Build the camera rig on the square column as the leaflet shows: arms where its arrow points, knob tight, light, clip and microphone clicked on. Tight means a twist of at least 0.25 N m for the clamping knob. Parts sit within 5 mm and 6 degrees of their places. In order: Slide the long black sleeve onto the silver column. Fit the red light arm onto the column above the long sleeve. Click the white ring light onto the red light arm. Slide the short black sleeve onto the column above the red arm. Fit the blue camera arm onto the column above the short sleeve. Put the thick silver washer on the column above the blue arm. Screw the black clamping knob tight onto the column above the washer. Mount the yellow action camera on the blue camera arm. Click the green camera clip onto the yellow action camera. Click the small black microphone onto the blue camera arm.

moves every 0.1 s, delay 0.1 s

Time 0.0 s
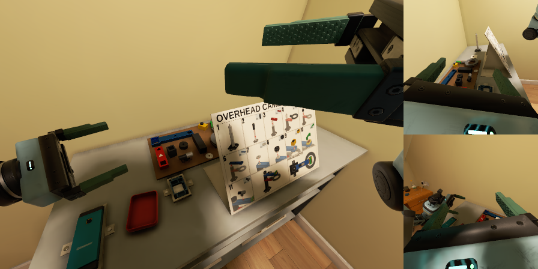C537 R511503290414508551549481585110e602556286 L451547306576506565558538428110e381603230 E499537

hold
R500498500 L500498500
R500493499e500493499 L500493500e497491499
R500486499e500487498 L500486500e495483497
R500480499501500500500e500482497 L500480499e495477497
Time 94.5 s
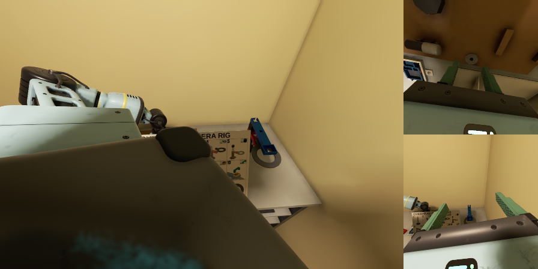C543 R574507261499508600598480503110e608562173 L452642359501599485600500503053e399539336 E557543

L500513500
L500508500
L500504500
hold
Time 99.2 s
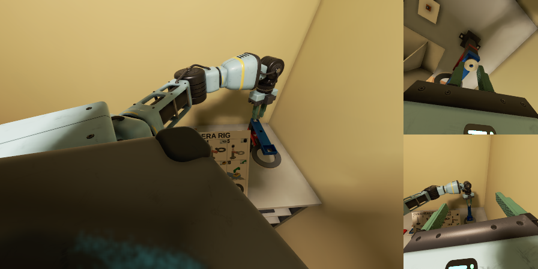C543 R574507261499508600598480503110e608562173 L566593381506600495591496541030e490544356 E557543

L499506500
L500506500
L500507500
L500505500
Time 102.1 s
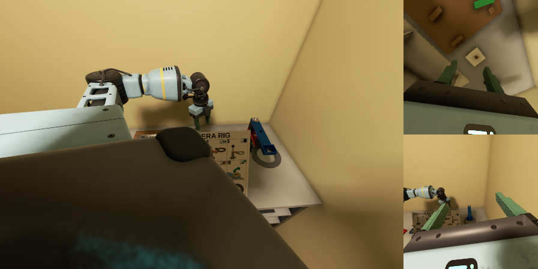C543 R574507261499508600598481503110e608562173 L498608382508600503570493571060e421545353 E557543

L442517501499491502500e462496475
L443517500499491502500e467494475
L442517501499491502500e469492474
L441518500499491502500
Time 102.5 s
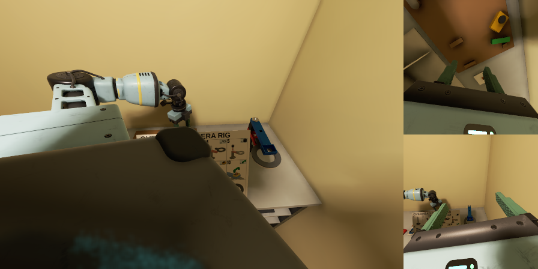C543 R574506261499508600598480503110e608562173 L470616382504600502559496581060e402542340 E557543

L442517501499491501500
L443517500499491502500
L444516501499491502500e483495479
L449515501500492502500e486497481
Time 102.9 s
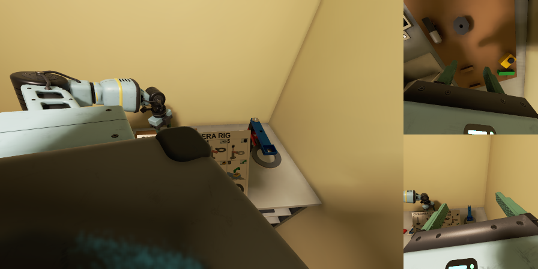C543 R574507261499508600598480503110e608562173 L445624382502600501547498588060e393539330 E557543

L462511500500494501500e491498487
L476507500500497501500e495499493
L489503501
hold
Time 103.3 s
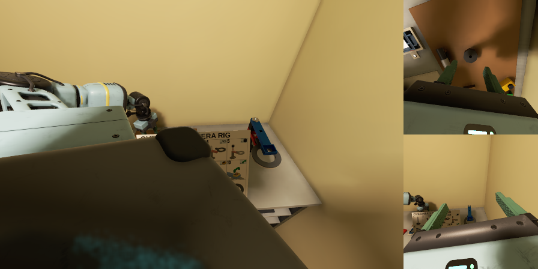C543 R574506261499508600598480503110e608562173 L430628383500600501541499591060e390538325 E557543

L500500500500499500500
hold
L500500500500500500500
hold
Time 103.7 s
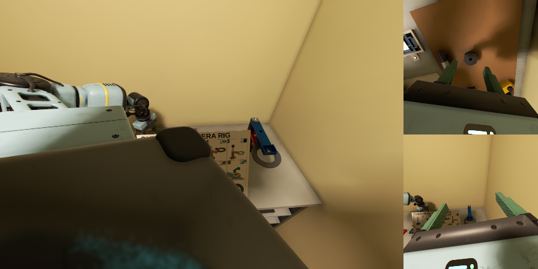C543 R574507261499508600598480503110e608562173 L429628383500600501540499592060e390538325 E557543

hold
L500507500
L500515499
L500524500
L501529500
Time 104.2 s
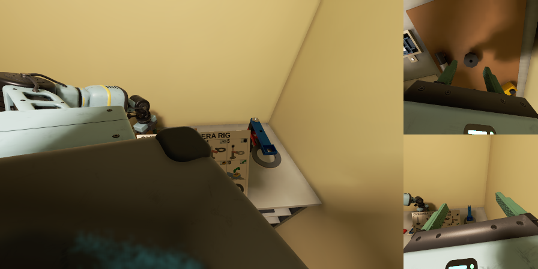C543 R574507261499508600598480503110e608562173 L430633383500600501540499591060e391538327 E557543

L501526500
L500520500
L500513500e503506504
L500508500
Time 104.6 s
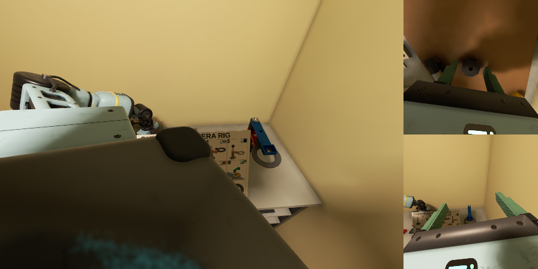C543 R574507261499508600598480503110e608562173 L430644383500600501540499591060e394541332 E557543

L500504500
hold
hold
L500500500500500500460
L500500500500500500460
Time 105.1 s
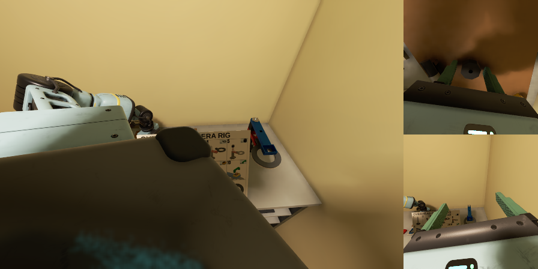C543 R574506261499508600598480503110e608562173 L430645383500600501540499591060e395542332 E557543

L500500500500500500460
L500500500500500500460
L500500500500500500490
L500500500500500500490
L500500500500500500490
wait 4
L500491500
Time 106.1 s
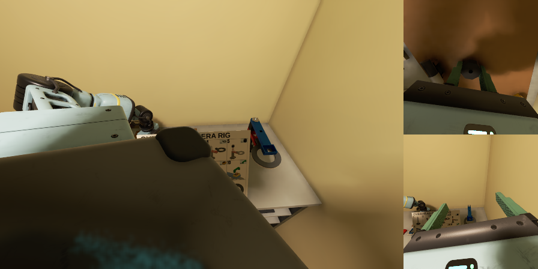C543 R574506261499508600598480503110e608562173 L430645383500600501540499591037e395542332 E557543

L502481500
L510470499
L521463500500499500500
L536465500e503499503
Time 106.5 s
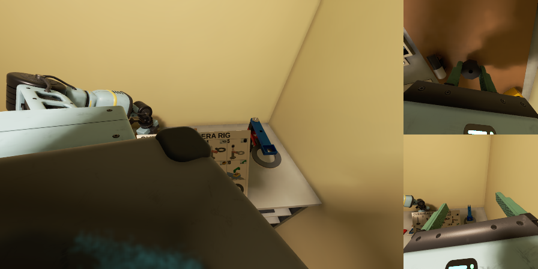C543 R574506261499508600598480503110e608562173 L432637383500600501540499591037e393540330 E557543

L550471500e510505513
L557474500500499500500e516507520
L558473501e520506523
L557474500499499500500e526507526
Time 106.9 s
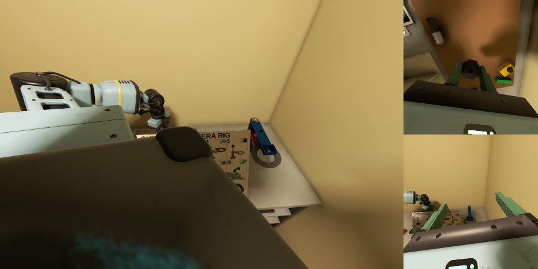C543 R574506261499507600598480503110e608562173 L451623383501600501539499592037e396541334 E557543

L557474500499499500500
L557475500500498500500
L558475500
L558477500500499500500
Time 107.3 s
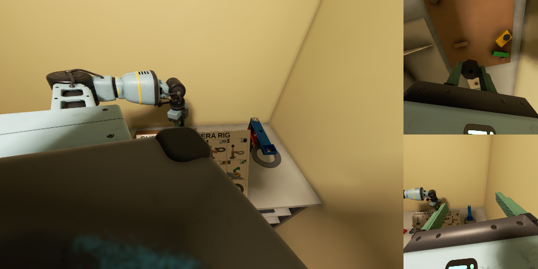C543 R573506261499508600598480503110e608562173 L476611382500600501537499593037e408543345 E557543

L560479500500499500500
L560481500500499500500
L560482500500499500500e553502520
L561484500e554499516
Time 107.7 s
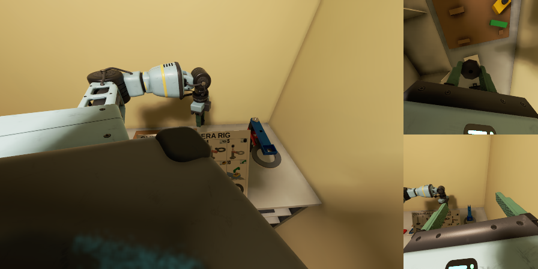C543 R573506261499508600598480503110e608562173 L501602382500600500535500594037e428546356 E557543

L561486500501498499500
L562488500
L562488500500499500500
L561489500500499500500
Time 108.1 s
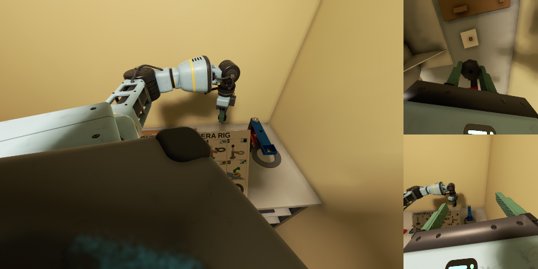C543 R573506261499508600598480503110e608562173 L528596382501600501533499594037e453546362 E557543

L562490500
L559490500501499500500
L553491500501498500500
L537498500
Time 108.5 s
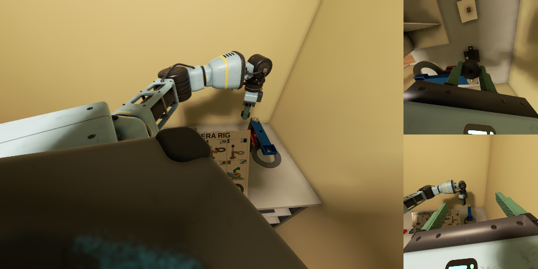C543 R573506261499508600598480503110e608562173 L557590382500600500531500595037e486544357 E557543

L520505501
L507506502
L501503501500500499500
hold
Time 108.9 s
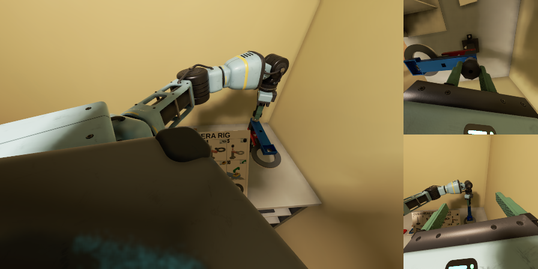C543 R573506261499508600598481503110e608562173 L565591382500600501530499595037e492544355 E557543

hold
hold
hold
hold
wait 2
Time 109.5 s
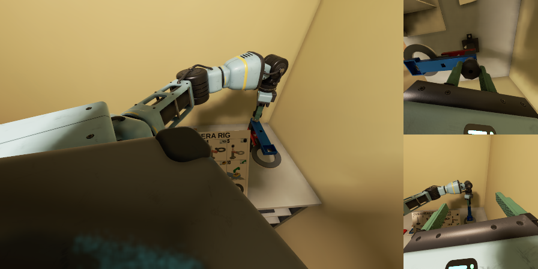C543 R573506261499508600598480503110e608562173 L565591382501600500530499595037e492544355 E557543

L500502500
L500504500
L499505500
L499505501
L500505501
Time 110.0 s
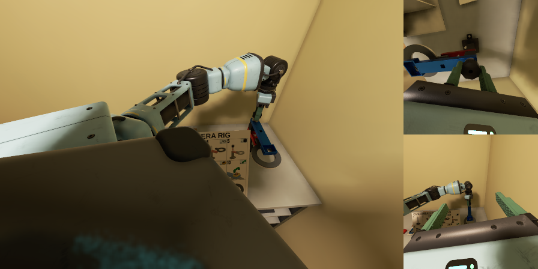C543 R573506261499508600598480503110e608562173 L565593382500600500530499595037e492545355 E557543

L500504500
hold
L500501500
hold
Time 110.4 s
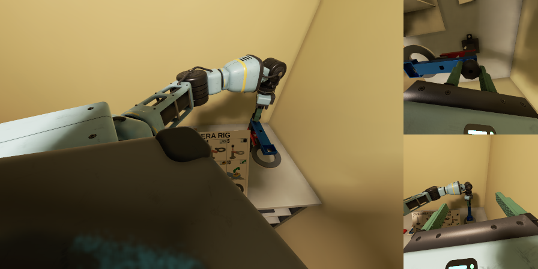C543 R573506261499508600598480503110e608562173 L565594382501600500530499595037e492545355 E557543

hold
hold
L500500500500504500500
L500500500500521500500
L500500500500540500500
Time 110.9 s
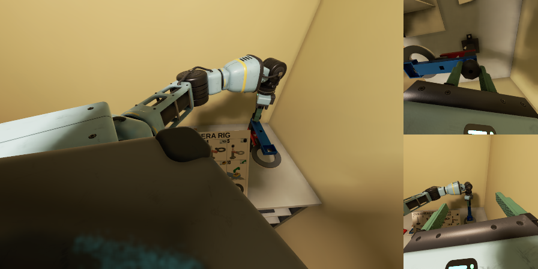C543 R573506261499508600598481503110e608562173 L565594382501600500536499593037e492545355 E557543

L500500500500549500500
L500501500500551500500
L500501500500552500500e500496500
L500501500500551500500
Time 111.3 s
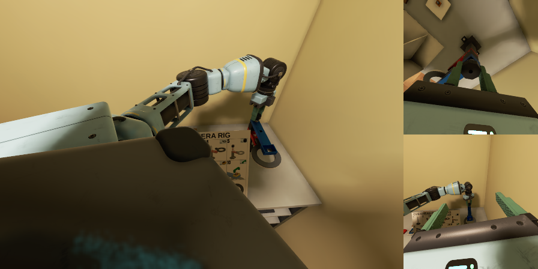C543 R573506261499508600598480503110e608562173 L565594382501600500584499555037e492545355 E557543

L500501500500551500500
L500501500500551500500
L500501500500552500500
L500501500500551500500
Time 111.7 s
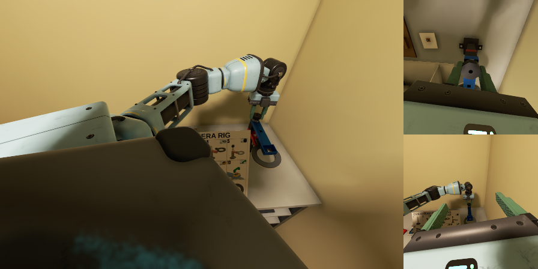C543 R573506261499508600598480503110e608562173 L565594382500600501598500482037e492544355 E557543

L500501500500551500500
L500501500500552500500
L500501500500552500500
L500501500500551500500
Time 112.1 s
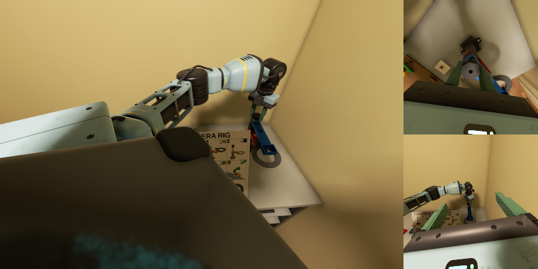C543 R573506261499508600598480503110e608562173 L565594382500600501558500419037e492544355 E557543

L500501500500551500500
L500501500500551500500
L500501500500551500500
L500501500500551500500
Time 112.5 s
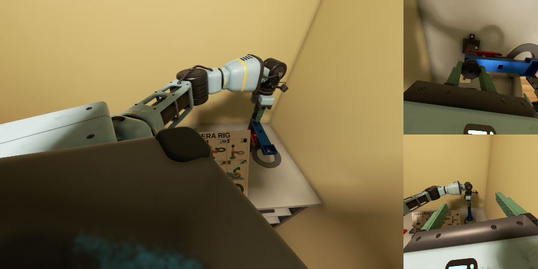C543 R573506261499508600598480503110e608562173 L565595382501600501486501401037e492545355 E557543

L500501500500551500500
L500501500500551500500
L500501500500552500500
L500501500500552500500
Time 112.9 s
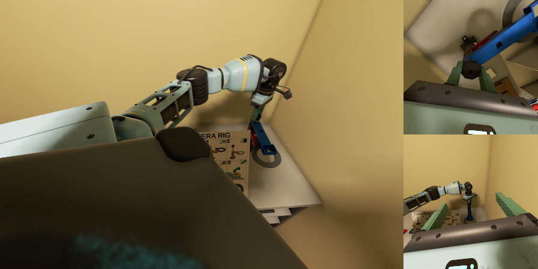C543 R573506261499508600598480503110e608562173 L565595382501600501416501446037e492545355 E557543

L500501500500551500500
L500501500500551500500
L500501500500551500500
L500501500500552500500
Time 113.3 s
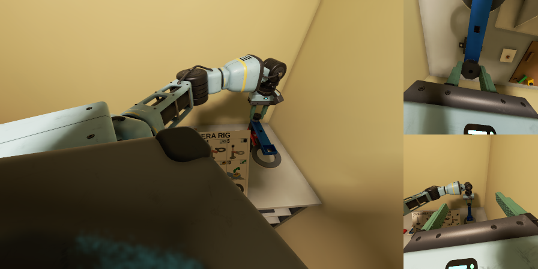C543 R573506261499508600598480503110e608562173 L565595382501600501400501509037e492545355 E557543

L500501500500552500500
L500501500500547500500e500496500
L500501500500530500500
L500501500500511500500
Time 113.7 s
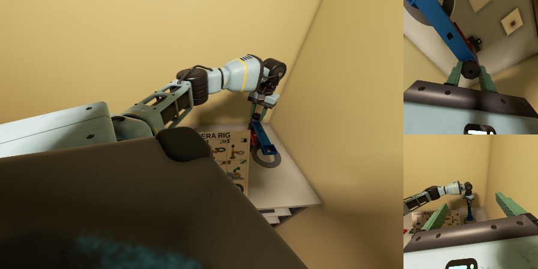C543 R574506261499508600598480503110e608562173 L565595382501600501437500578037e492544355 E557543

hold
hold
L500500500
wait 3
L500500500500500500513
